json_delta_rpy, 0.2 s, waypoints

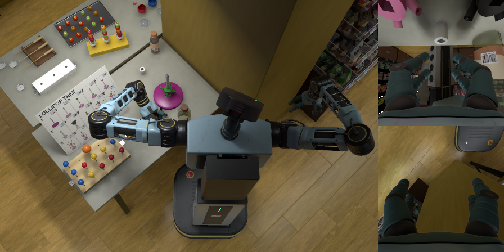R 276 -385 243, 0 0 -100, 0 100 0, 112, tips 19 -66 131, 19 66 131, -19 66 131, -19 -66 131. L 229 294 96, -56 -47 -68, 64 -77 0, 42, tips 18 29 131, 19 -29 131, -19 -29 131, -19 29 131. Base. Camera -493 187 1897, 37 -2 -93, 1 -100 3

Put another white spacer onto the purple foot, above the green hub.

{"right": {"position": {"x": 0.7, "y": -0.4, "z": -0.4}, "rotation": {"roll": 0.0, "pitch": -0.1, "yaw": 0.0}}, "left": {"position": {"x": -8.6, "y": -8.0, "z": -41.6}, "rotation": {"roll": 0.3, "pitch": -0.2, "yaw": 0.8}, "grip": 0.38, "thumb": {"thumb_x": 0.0, "thumb_y": 0.2, "thumb_z": 0.0}, "index": {"index_x": 0.0, "index_y": -0.3, "index_z": 0.0}, "middle": {"middle_x": 0.0, "middle_y": 0.1, "middle_z": 0.1}, "ring": {"ring_x": 0.0, "ring_y": 0.5, "ring_z": 0.1}}, "base": {"forward": -0.1, "left": 0.1, "turn_left": 0.0}}
